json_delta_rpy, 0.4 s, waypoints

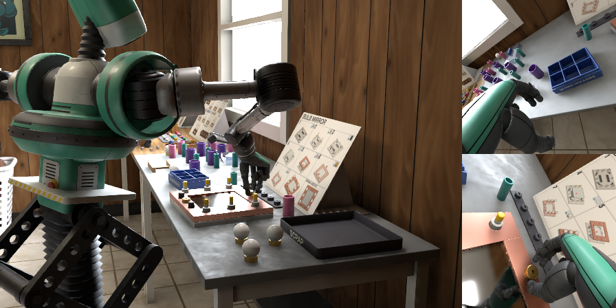R 530 -109 817, 0 -3 -100, 98 20 -1, 31, tips 15 23 125, 23 70 126, 6 70 126, -10 40 66, -22 40 58. L 441 357 916, 1 0 -100, -98 17 -1, 61, tips 15 -9 125, 24 -85 125, 6 -84 125, -10 -41 66, -21 -39 60. Base. Camera -628 -1108 1222, 72 67 -19, 68 -73 -1

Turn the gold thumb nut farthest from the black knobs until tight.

{"right": {"position": {"x": 1.6, "y": 0.5, "z": 0.8}, "rotation": {"roll": 0.8, "pitch": 0.4, "yaw": 32.4}, "thumb": {"thumb_x": 0.0, "thumb_y": 0.3, "thumb_z": 0.0}, "index": {"index_x": 0.0, "index_y": -0.1, "index_z": 0.0}, "middle": {"middle_x": 0.0, "middle_y": -0.1, "middle_z": 0.0}, "ring": {"ring_x": 0.0, "ring_y": 0.1, "ring_z": 0.1}, "little": {"little_x": 0.0, "little_y": 0.1, "little_z": 0.8}}, "left": {"position": {"x": -0.1, "y": 0.2, "z": -0.5}, "thumb": {"thumb_x": -0.1, "thumb_y": -0.1, "thumb_z": 0.0}, "index": {"index_x": 0.0, "index_y": -0.8, "index_z": 0.0}, "middle": {"middle_x": -0.2, "middle_y": -0.7, "middle_z": 0.3}, "ring": {"ring_x": -0.1, "ring_y": -0.1, "ring_z": 0.0}, "little": {"little_x": 0.3, "little_y": 0.1, "little_z": 0.1}}}
